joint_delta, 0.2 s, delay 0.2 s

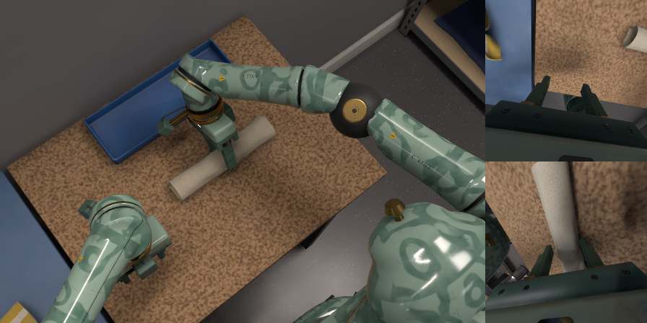R joints 108 -10 -123 36 -82 114 -89, 556 3 31, -43 -1 -90, 90 1 -43, 52. L joints 111 60 -87 121 142 -121 105, 442 257 133, -8 0 -100, 2 -100 0, 61. Torso joints 193. Base. Camera 232 274 1138, 24 -25 -94, -59 -81 6

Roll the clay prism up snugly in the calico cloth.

R558588545746471295735500 L499501500500500500499500 B500500500
